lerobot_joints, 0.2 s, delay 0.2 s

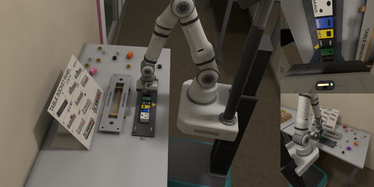R joints -10 19 146 0 15 -86, 355 51 47, 0 0 -100, 99 11 0, 44. Torso joints 480. Base. Camera 179 1176 1145, 14 -72 -68, -98 -20 1
{"j1.pos": -9.8, "j2.pos": 19.0, "j3.pos": 145.7, "j4.pos": 0.0, "j5.pos": 15.5, "j6.pos": -86.4, "grip.pos": 40, "t1.pos": 479.7, "forward.pos": 0.0, "left.pos": 0.0, "turn_left.pos": 0.0}

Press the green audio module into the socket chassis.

{"j1.pos": -9.8, "j2.pos": 22.2, "j3.pos": 145.8, "j4.pos": 0.0, "j5.pos": 12.1, "j6.pos": -86.4, "grip.pos": 31, "t1.pos": 479.4, "forward.pos": 0.2, "left.pos": 0.0, "turn_left.pos": 0.0}
